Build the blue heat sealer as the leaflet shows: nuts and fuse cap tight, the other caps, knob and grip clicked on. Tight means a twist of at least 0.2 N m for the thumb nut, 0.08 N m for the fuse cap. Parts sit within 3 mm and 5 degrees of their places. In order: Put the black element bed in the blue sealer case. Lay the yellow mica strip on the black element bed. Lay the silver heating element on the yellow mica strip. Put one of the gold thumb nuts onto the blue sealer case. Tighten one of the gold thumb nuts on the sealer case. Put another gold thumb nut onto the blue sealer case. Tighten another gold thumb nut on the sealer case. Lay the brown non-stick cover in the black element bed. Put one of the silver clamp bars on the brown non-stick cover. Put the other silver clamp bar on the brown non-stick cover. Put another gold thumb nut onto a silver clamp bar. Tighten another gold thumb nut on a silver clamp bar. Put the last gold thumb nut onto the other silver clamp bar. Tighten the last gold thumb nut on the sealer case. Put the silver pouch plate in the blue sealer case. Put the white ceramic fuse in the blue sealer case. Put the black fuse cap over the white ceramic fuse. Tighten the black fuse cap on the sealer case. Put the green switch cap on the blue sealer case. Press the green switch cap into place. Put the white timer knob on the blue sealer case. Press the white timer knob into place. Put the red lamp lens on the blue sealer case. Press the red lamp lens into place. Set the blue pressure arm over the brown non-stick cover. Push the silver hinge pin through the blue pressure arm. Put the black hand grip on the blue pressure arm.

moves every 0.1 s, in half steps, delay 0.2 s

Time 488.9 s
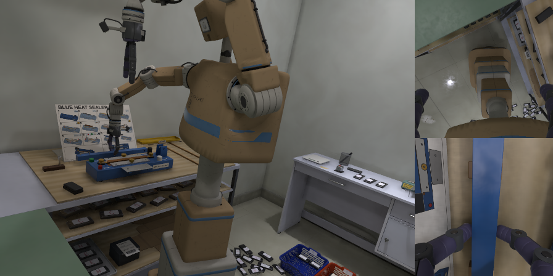C514 R390631623500600500568500427022t500481646i500520646e434525622 L443516465500600500464500593126t500575646i500426647e508449447

R510418489
R521402478500500500500
R541408455
R561426436
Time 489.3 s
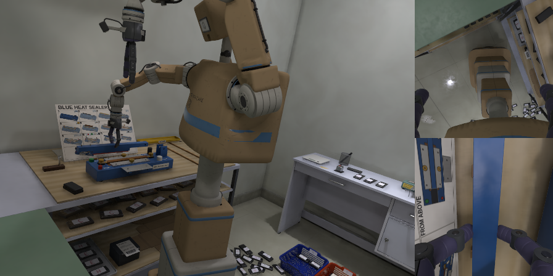C514 R391618622500600500569500428021t500482645i500520646e440517628 L443516465500600500464500593126t500575646i500426647e508449446

R572452422
R578476415
R580492414499502498500
R577500418
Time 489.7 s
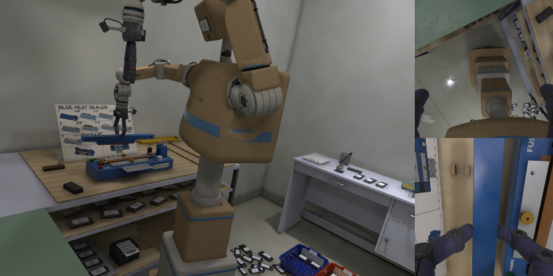C514 R404605609499600501569501428021t500482645i500520646e447516634 L443516465500600500464500593126t500575646i500426647e508449447

R566508431e486498493
R545512454e484498489
R525508473e489500494
Re494502496
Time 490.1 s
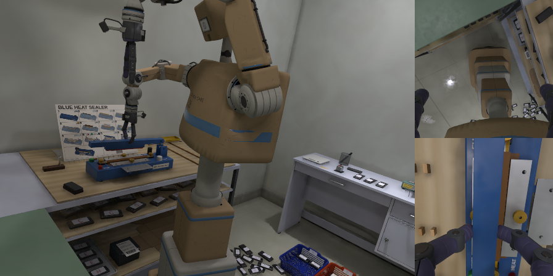C514 R418606594499600501568501427021t500482645i500520646e446516633 L443516465500600500464500593126t500575646i500426647e507449446

hold
hold
R503496497498500495500
R502500495496500491500
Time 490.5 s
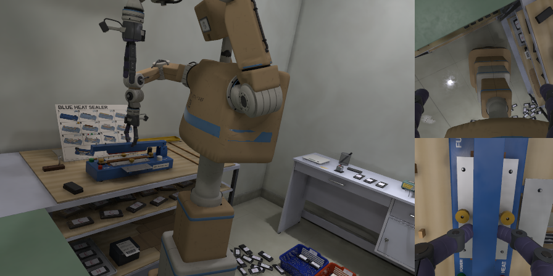C514 R420608592500600500568500427021t500482645i500520646e445516632 L443516465500600500464500593126t500575646i500426647e507449447

R500504496
R502506499501500497500
R504508500
R504508498
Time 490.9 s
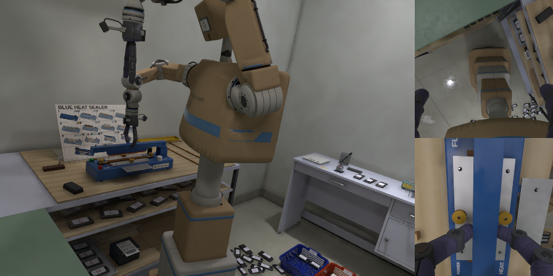C514 R420609591504600498568496427021t500482645i500520646e443516631 L443516465500600500464500593126t500575646i500426647e508449447

hold
hold
hold
R502508499
